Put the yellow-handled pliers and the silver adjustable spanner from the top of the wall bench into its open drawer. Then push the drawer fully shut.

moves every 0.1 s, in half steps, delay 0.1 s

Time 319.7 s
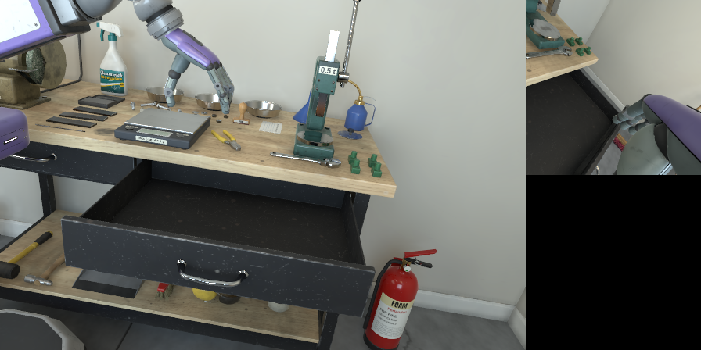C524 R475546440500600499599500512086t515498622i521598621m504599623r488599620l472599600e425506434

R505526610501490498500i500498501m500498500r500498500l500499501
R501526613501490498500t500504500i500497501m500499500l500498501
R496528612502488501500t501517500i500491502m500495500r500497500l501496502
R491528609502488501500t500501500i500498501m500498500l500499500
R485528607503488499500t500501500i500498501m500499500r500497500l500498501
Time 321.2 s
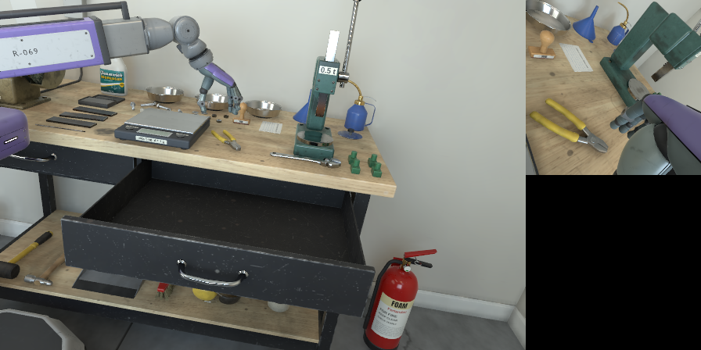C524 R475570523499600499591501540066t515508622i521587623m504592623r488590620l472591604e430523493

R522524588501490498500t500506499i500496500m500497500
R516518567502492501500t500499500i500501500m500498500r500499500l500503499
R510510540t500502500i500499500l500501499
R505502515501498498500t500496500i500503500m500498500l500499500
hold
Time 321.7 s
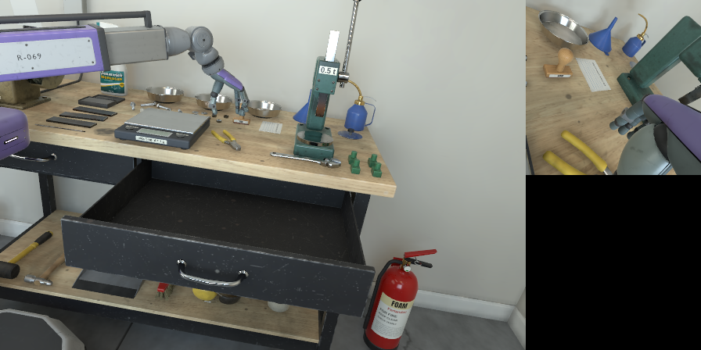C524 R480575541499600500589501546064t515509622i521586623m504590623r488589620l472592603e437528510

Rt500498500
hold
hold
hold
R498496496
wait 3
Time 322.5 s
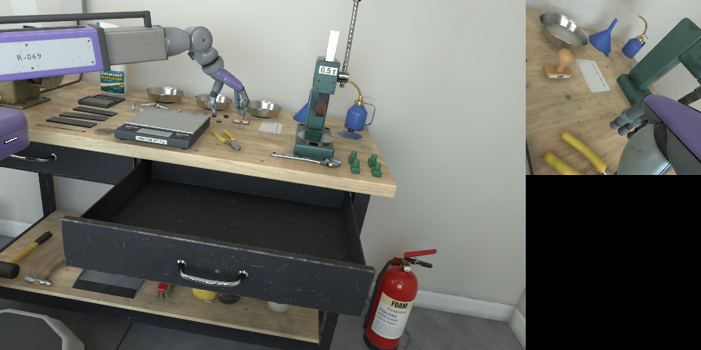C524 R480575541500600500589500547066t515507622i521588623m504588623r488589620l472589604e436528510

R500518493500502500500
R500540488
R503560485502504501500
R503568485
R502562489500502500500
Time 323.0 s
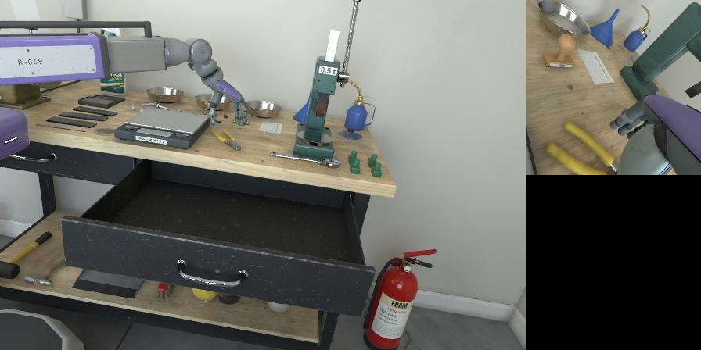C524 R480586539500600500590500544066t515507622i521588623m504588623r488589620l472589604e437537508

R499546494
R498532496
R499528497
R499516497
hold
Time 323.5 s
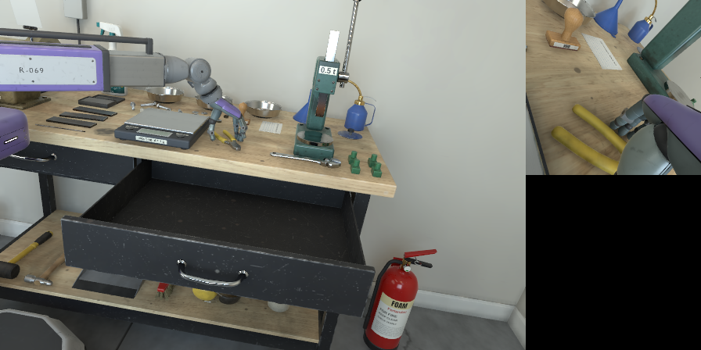C524 R480595538500600500590500544066t515507622i521588623m504588623r488589620l472589604e437544508

hold
Rt500503500i500498500m500496500r500497500l500503499
Rt500507500i500494500m500493500r500494500l500501500
Rt500510500i500491500m500489500r500491500l500497501
Rt500512500i500490500m500488500r500489500l501495502
Ri500501500m500488500r500489500l501493502
Rm500488500r500489500l500493502
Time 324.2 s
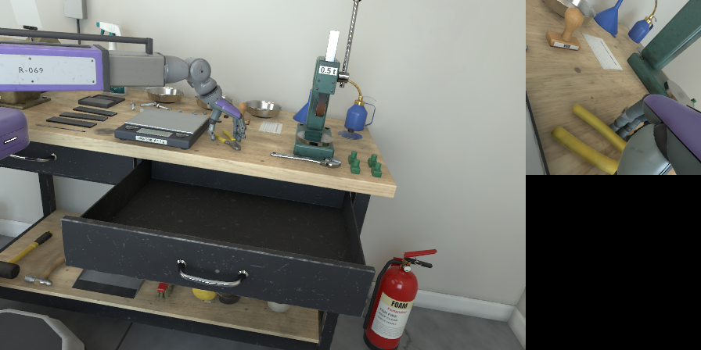C524 R480595538500600500590500544056t515510622i521581623m504581623r488580620l472588605e437544508

Rt500508500m500499500r500495500l500492502
R498506499t500502499i500498500m500498499r500500499l500492502
Rt501517496i500489499m500495498
Rt502530492i500481499m500490498
R498494499t503534490i499482498m501488498r500495499
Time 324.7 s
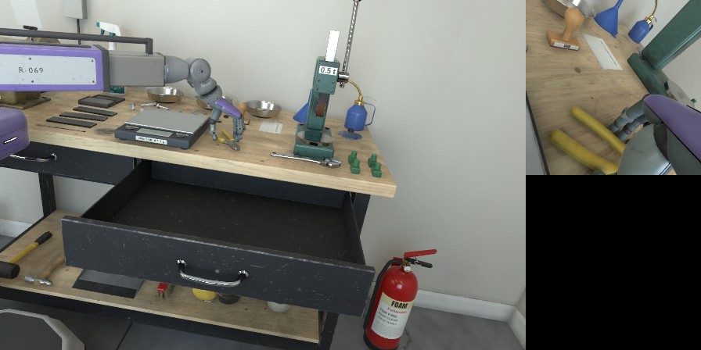C524 R480595538500600500590500544049t515515622i521580623m504577623r488575619l472577607e437545508

R499474497t503533490i499480497m501485497
R500448493t503535488i499478496m501482496r500494499l500497500
R498426484t502536487l500495500
R495426478l500495500
R496438473
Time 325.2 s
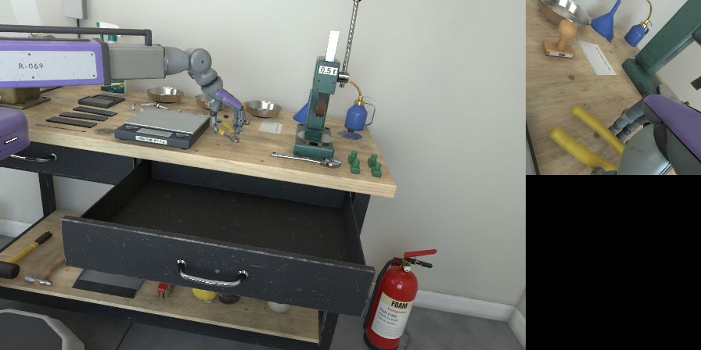C524 R480584536500600500590500544044t517517622i520577623m504575623r487573619l472572608e436534506

R496458476
hold
hold
hold
Rt500537486r501496500
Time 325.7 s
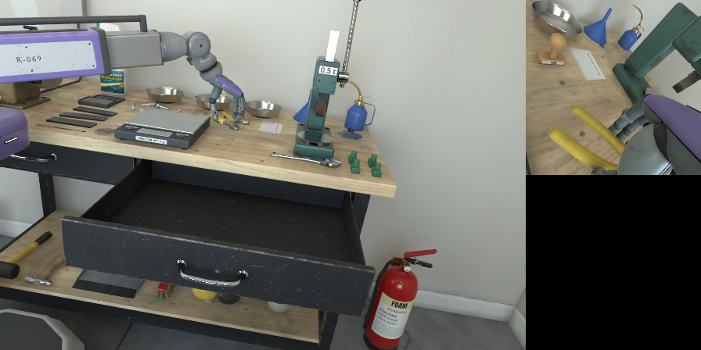C524 R480578533500600500590500544044t517517622i520577623m504575623r487573619l472570608e436530504

R499496494
R506496476500498500500
R514496452500496500500
R523496424501494498500i500479496r500494499
R530498403501492498500
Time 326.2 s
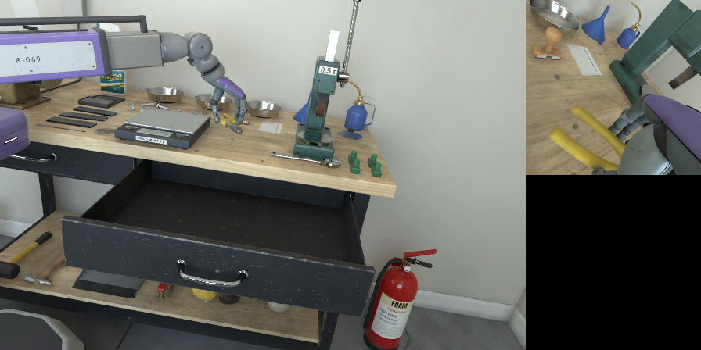C524 R483578524500600500588500547044t516517622i520577623m504576624r488573619l472570608e438530495

R532498392500490500500
R533500390499490502500
R533504390500490500500
R534510393500490500500
R533518395498488499500
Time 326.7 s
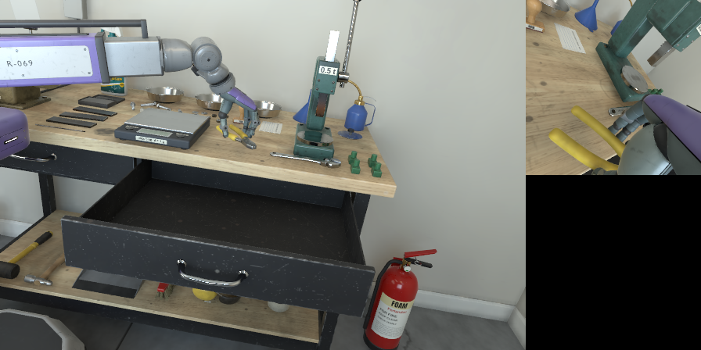C524 R492579496500600501584500555044t516517622i521576623m504575624r487573619l472570608e447532470

R532530396498488499500
R528548406498488499500
R525564418500486500500
R518582440500486500500
R511596462500488500500
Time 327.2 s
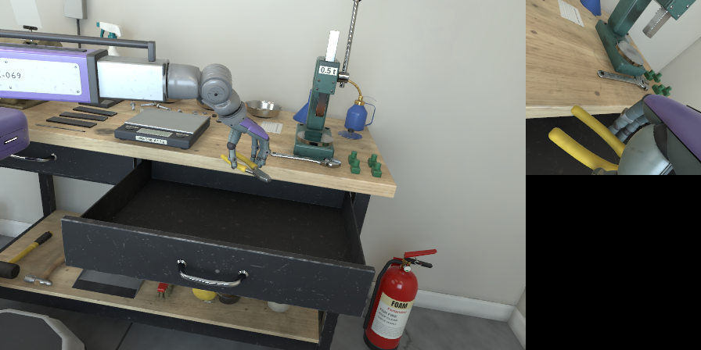C524 R499594474500600500576500565044t515517622i521576623m504575624r487573619l472570608e456544450

R502604482498490499500
R499606494498490499500
R497604498498490499500
R498598499500492500500
R498576499
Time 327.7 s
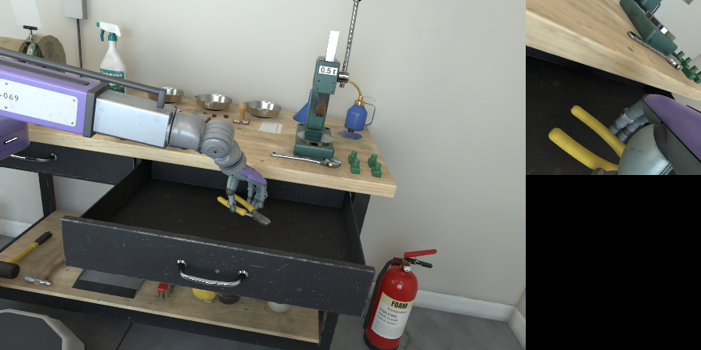C524 R500622472500600500570500571044t515516622i521576623m504575624r487573619l472570608e459568448

R498554499500498500500t500538486i500480496r501495499
R497538498
R497530498
R498514499
R498502499
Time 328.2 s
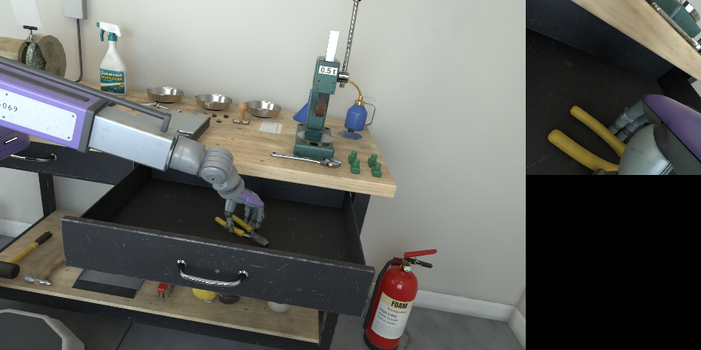C524 R500633472500600500569500572044t514516622i521576623m504575624r488573619l472570608e459576447

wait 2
R498502499t500520495i500490499m500491498r500497500
Rt501500500i500499500m500499500r500499500
R498500499t500499500i500501500m500501500r500501500l500501500
Rm500501500
Rt499500500i500501500m500501500r500501500l500502500
Rt500499500i500501500m500501500r500502500l500502500
Rt500496499i500505500m500505500r500506500l500504500
Rt500493499i500508500m500509499r500510500l501509499
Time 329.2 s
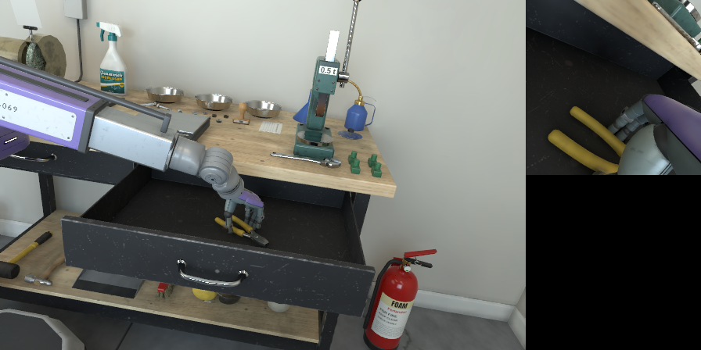C524 R500633472500600500569500572050t514513622i521579623m504577624r488576620l472572608e459576448

Rt500492499i500511500m500514499r500511500l501513498
Rt500496500i500507500m500513499l500511498
Rt501500501i500503500m500509499l499508498
Ri500499500m500499500
Rt501502500i500498500m500496500
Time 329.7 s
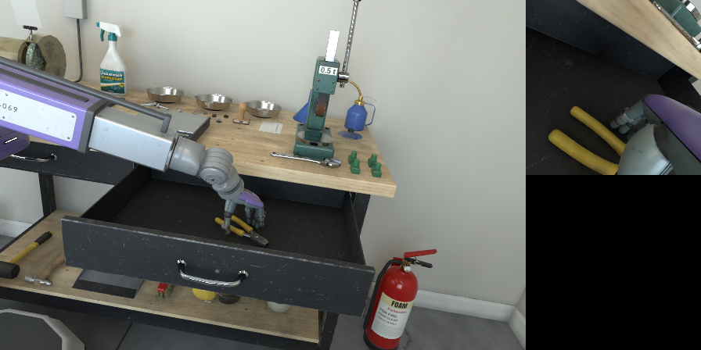C524 R500633472500600500569500572070t515507622i521589623m504593622r488587620l472587605e459577448

Rm500495501
R498488499
R498466499t500501500
R498448499
R498444499
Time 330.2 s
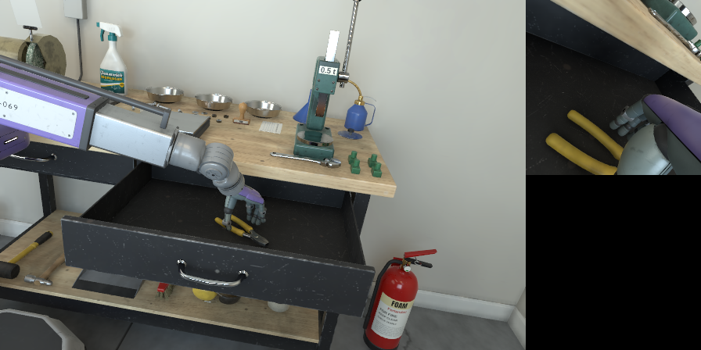C524 R500629472500600500570500572064t515508622i521587623m504587623r488587620l472588605e459574448

R499458497
R499478497
hold
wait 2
Rt500498501i499502500m500495499r500499500
Rt500492501i498508499m500481496r500487498l501495501
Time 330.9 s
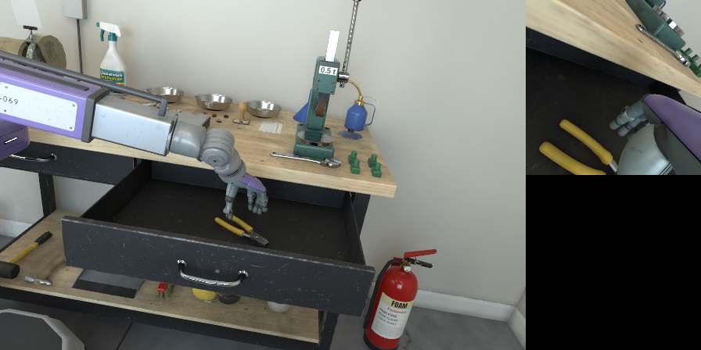C524 R500622472500600500569500572064t515508622i521588623m504587623r488587620l472588605e459567447

Rt500486501i496513497m501464483r501467489l504474500
Rt500485499i495513496m502458470r502454473l507454487
Rt500489499m502468470r503460467l508454472
Rt500494499m501484480r502477474l504469469
Rm501494490r501490482l503488480
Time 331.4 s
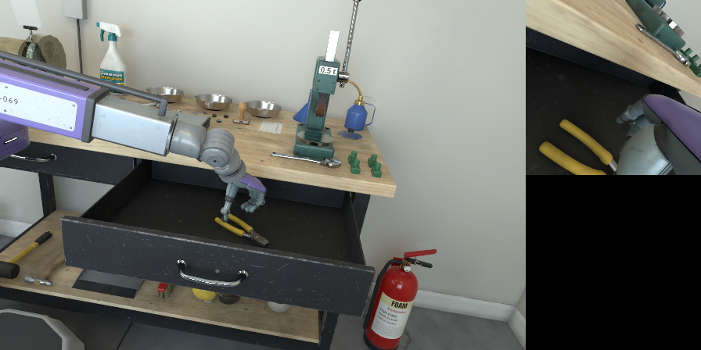C524 R500622472500600500569500572065t515492622i516602619m506540593r490538592l478539589e459567447

Rr501496491l503498490
R498494499t500502500i500499501r501498494l502499494
R502478501500498500500t500506500i500495501
R506456502500494500500t500509500i500492502
R511430505500492500500t500510500i500491503
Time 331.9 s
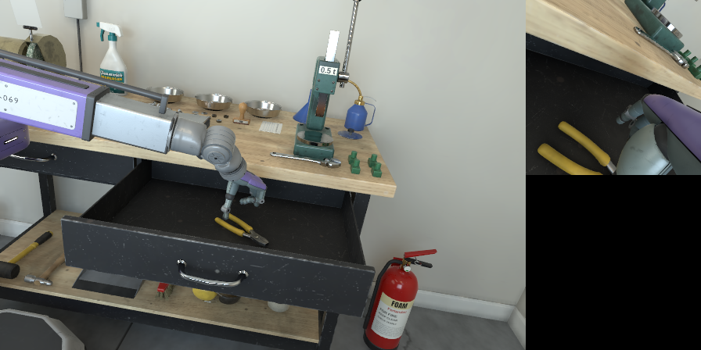C524 R500619472500600500569500573059t515494622i516600620m506537587r491532579l481532571e459566447

R516410508500490500500t500509499i500492502
R518402516500488500500t500511492i500492497
R522402524503486499500t500511488i500491491
R526410541503486499500t500509487i500490486
R529420555500484500500i501490486
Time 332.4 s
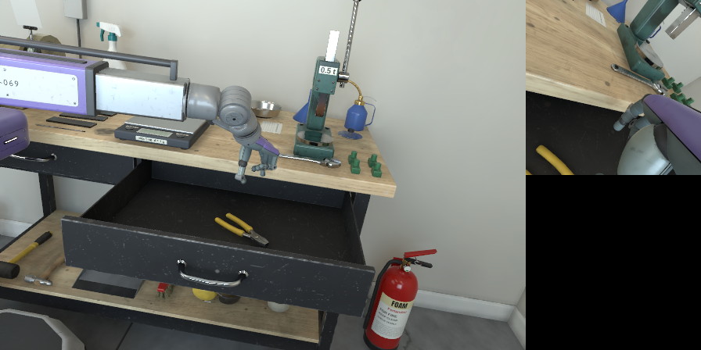C524 R506594478500600500560500580033t516512611i516584614m506537587r491532579l482532571e468544451

R532438568500484500500t500506495i500496493
R534452579502486501500t501506497i501497496
R535468589502486501500t500506499i500496500m500499498r500499498l501500499
R533482593500488500500t500501500i500500499m500500499r500499499l501500500
R533492593501488498500t500503499i500498499
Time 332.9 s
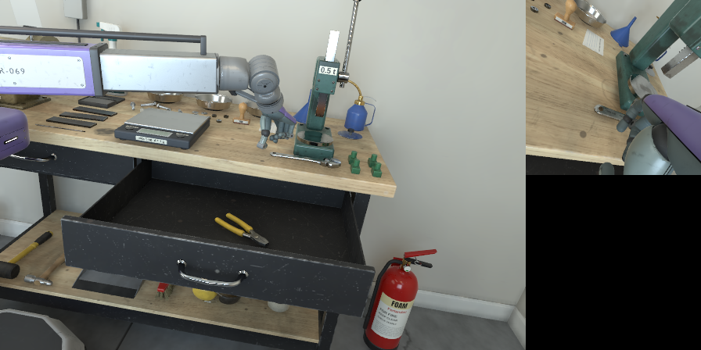C524 R514583497499600499549501587022t516519606i516577606m506536586r491531578l482532570e478535464

R529496588501490498500t500500499i500501499m500500501
R524498570503492499500
R515498550503494499500
R506498523
R500496507
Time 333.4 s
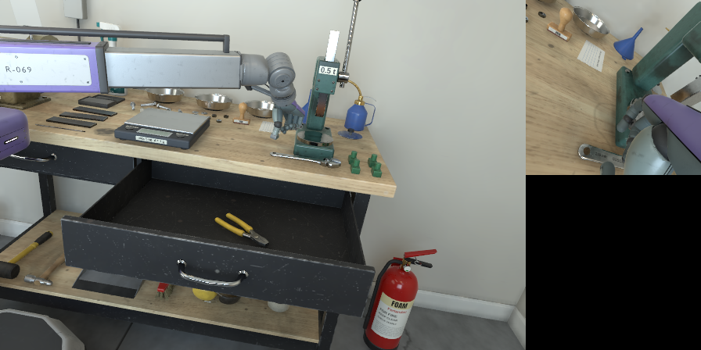C524 R521583516500600500543500590022t516519606i516577605m506536587r491531578l482532570e489534482

hold
hold
R497520498500502500500
R498544499500504500500
R498560499500506500500
R498560499
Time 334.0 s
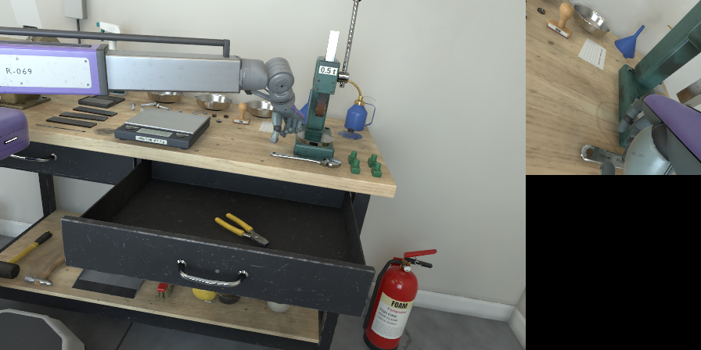C524 R521588517500600500544500590023t516519606i516577605m506536587r491531578l482532570e488538483

R498550499
R498536499
R499518497
hold
R497500498500502500500t501501499i500498500
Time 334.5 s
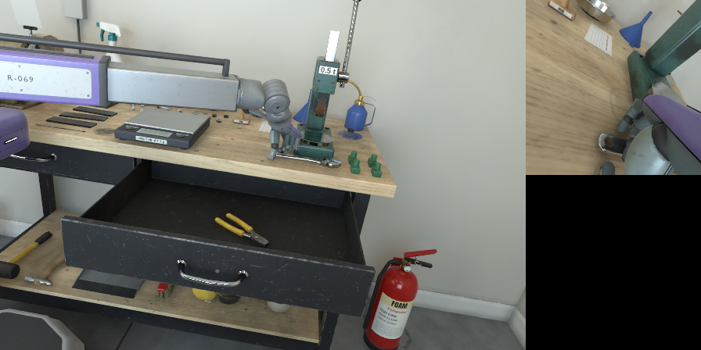C524 R521599517500600500546500589022t516520606i516577605m506536587r491531578l482532570e488548483

Rt501504498i500495500
Rt502508498i501491500
R499500497t501510499i501489500
Rt501511500i502489500
R498500496t500508500i501490499
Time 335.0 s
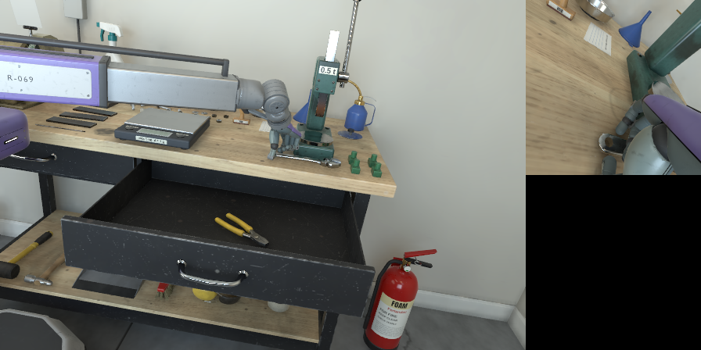C524 R521599517500600501546500589009t517528604i517569605m506536587r491531578l482532570e488548483

Rt500501500i500500501
Rt500497498i500497498m500500498r500500498l500500499
Rt501500498i501494497m500498496r500499496l501499497
Rt501503497i501492496m500498496l502499496
R495498497i501494498m500498496r500499496l502500496
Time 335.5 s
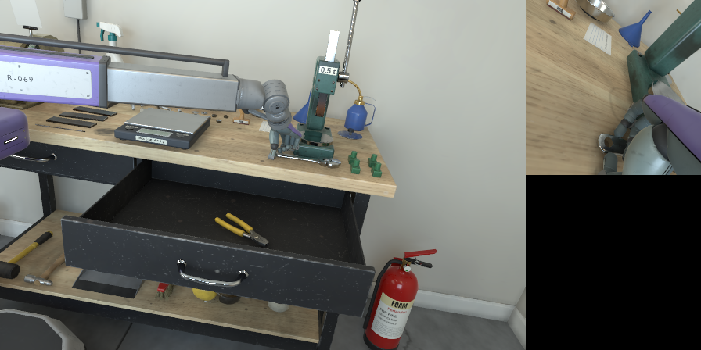C524 R521599517500600500546500589008t517528604i518566604m507536585r492531577l482532569e488549483

R479498499498498499500t501508497i501492497m500498496r500499496l502500496
R462498499m500498496r500499496l501499496
R448498500500498500500m500499496r500499496l501499496
R443498499500496500500i501492497m500499496r500499496l501499496
R443498499m500499496r500499496l501500497
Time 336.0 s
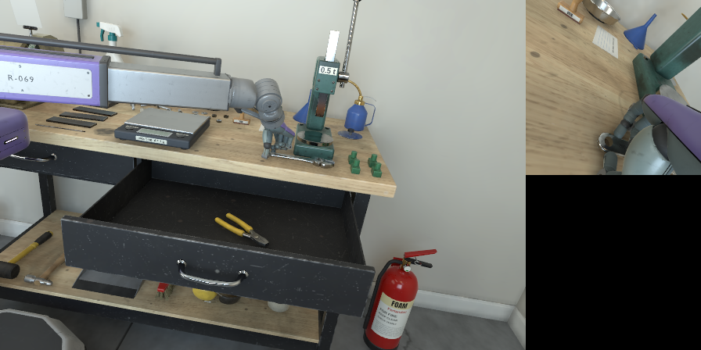C524 R514599517500600500545500589004t518529604i518565604m507533579r492529571l483530562e479548483

R443498499500496500500m500499496r500499496l501500497
R445500500m500499496r500499496l500500498
R442500501502496501500
R443498499m500500497r500500497l500501499
R445498500500498500500
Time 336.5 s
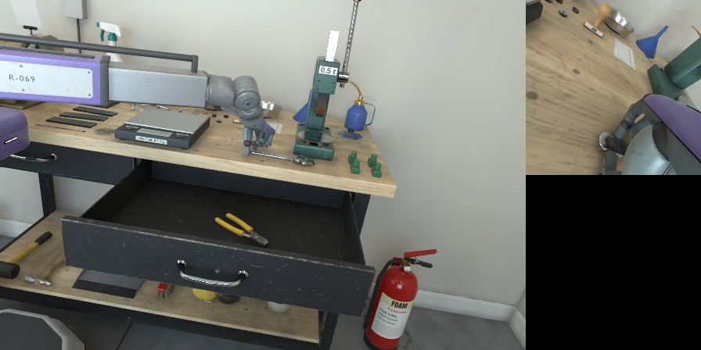C524 R501599517500600500542500591003t518530604i518564604m507531573r492528567l483530558e469548482

R445500500500496500500
R443500499i501493498m500501498r500501497
R449500498
R458500499499498502500t501506497r500500498
R472500499t500502499i500498499m500500501r500499500
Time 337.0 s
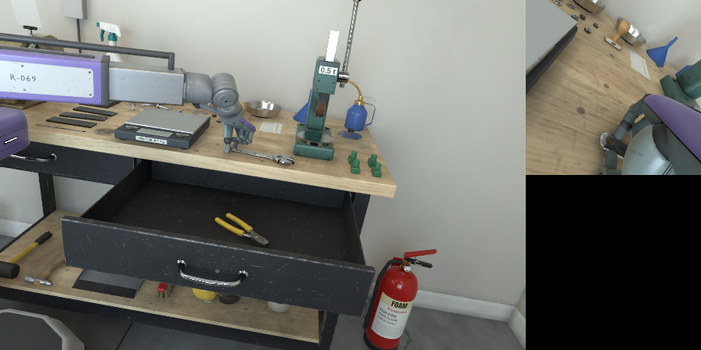C524 R487599517500600500540499592002t518531604i518563604m507532570r492529565l483531557e456548481

Rt500499500i500501500r500499501
Rr500500501
Rt500498500i500501500
Rt500498500i500501500
Rt499496500i499503500
Rt499493501i499508501m500500505r499500503l500500503
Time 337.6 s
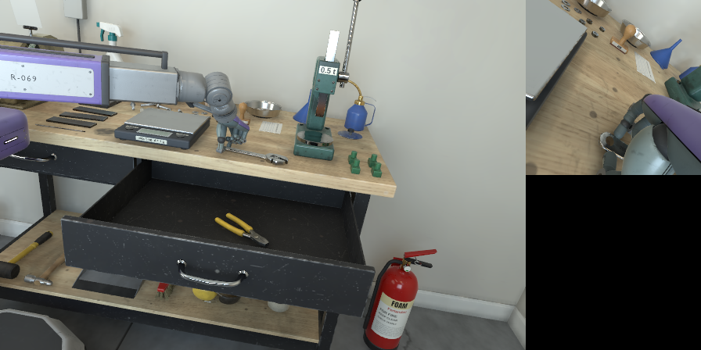C524 R484599517499600500539500592004t518529604i518565603m507532571r492528566l483531557e453548481

Rt499493501i499511501m500502509r499501506l500499505
Ri499507501m500502509l499500509
Rt499497500m500503509r500500505l499500505
Ri499501501m499503507r500501503l500501504
R498496499t499498500i499503501m499502506r500501503l500501502
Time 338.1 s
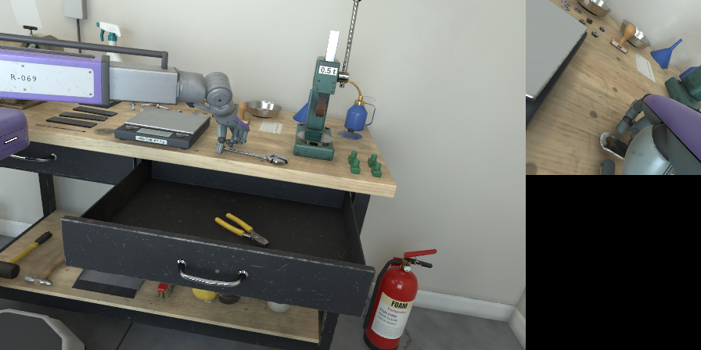C524 R484599517499600500539500592018t517521605i517574604m507534582r492529573l482531565e453548481

R500478500t500498501l500501502
R506460499500498500500r500501503l500501502
R534452496501490503500i500501500r500501503l500501505
R565456495503480507500
R590466494503474509500
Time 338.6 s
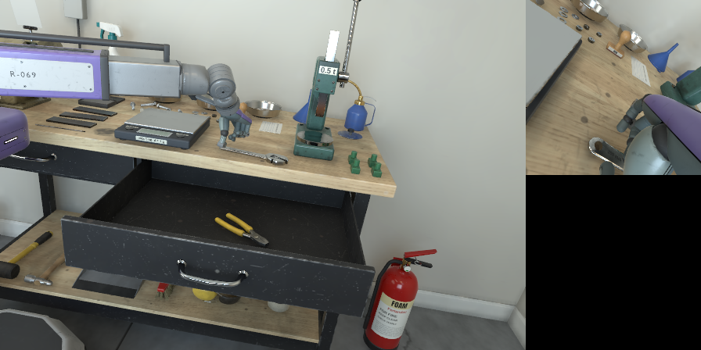C524 R488592517498600500535501594022t516519606i516577605m506536587r492531577l482532569e462541481

R598472492503472509500
R597476494503470509500
R593478493502472508500
R573480495501478506500
R548486496502486504500
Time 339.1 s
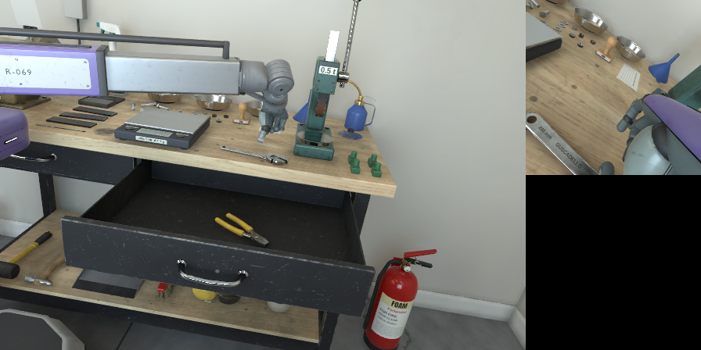C524 R513586516490599500510501600023t516519606i516578605m506536587r492531578l482532570e497537481

R522492495501494503500
hold
hold
R497496501
hold
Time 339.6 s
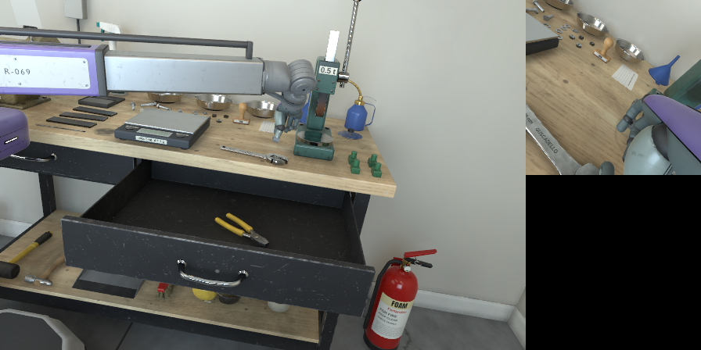C524 R517585515488599500505500600023t516519606i516578605m506536587r492531578l482532570e501536481

hold
hold
R496496499
hold
hold
hold
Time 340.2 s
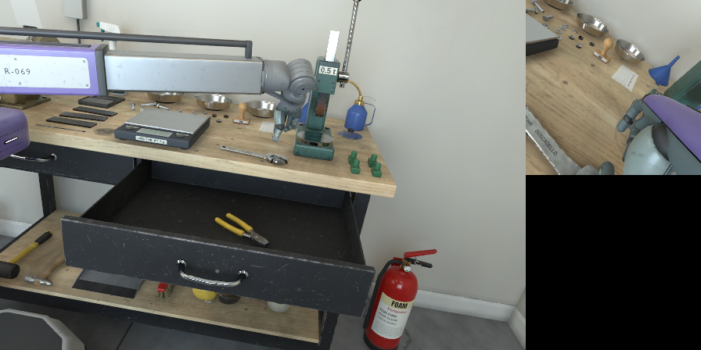C524 R517584516488599500506500600023t516519606i516578605m506536587r492531578l482532570e501536481

R492500490500506500500
R485502483500514500500
R474506474501524498500
R467512469501528498500
R471530471500526500500
R478546479500522500500
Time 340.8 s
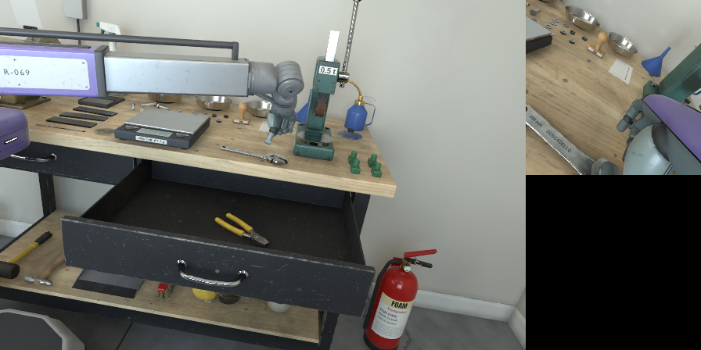C524 R512587511488599503523500597023t516519606i516578605m506536587r492531578l482532570e490539475

R487550487
R493542493500504500500
R497534498
R498526499
R498514499
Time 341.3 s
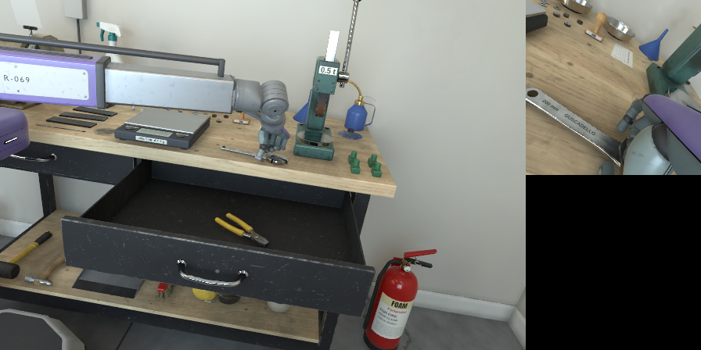C524 R510599509488599504530500595023t516519606i516578605m506536587r492531578l482532570e486549473

hold
hold
Rt500503499i500496500
Rt501506499i501493500
Rt501510499i501490500
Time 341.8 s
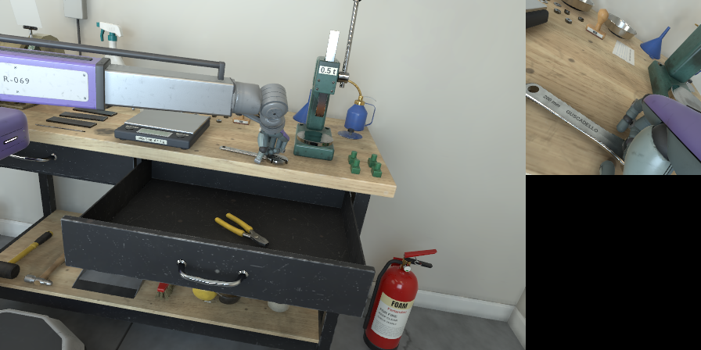C524 R510599508488599503530500595021t517521605i516576605m506536587r492531578l482532570e487549473

Rt501511499i502488500
Ri501489499
Rt500502500i501495500
Rt500499499i500497498m500500498r500500498l501500499
Rt500505497i501492495m501498496r500499496l501499496
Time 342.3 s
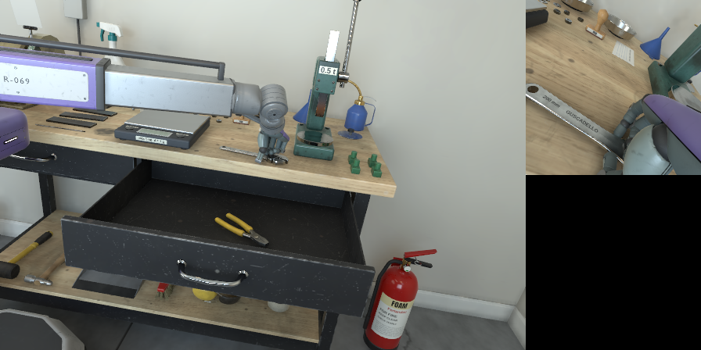C524 R510599509488599504530500595007t517529604i518566605m506536587r492531578l482532570e486549473

Rt501510496i502488493m501498496l502499496
Rt501510496m501498496r500499496l502499496
R498488499t502514494i503485493m500498496r500499496l502499496
R498466499m500498496r500499496l501499496
R495440492t501514494m500499496r500499496l501499496
